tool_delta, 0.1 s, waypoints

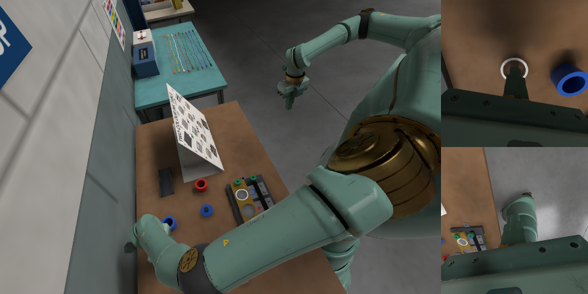R 233 573 692, 0 100 0, 91 0 42, 0. L -262 782 195, 1 100 0, -2 0 100, 0. Base. Camera 806, -7 76 65, 100 10 0

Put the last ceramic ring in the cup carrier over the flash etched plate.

R500500500 L499500509500500500500 B500500500
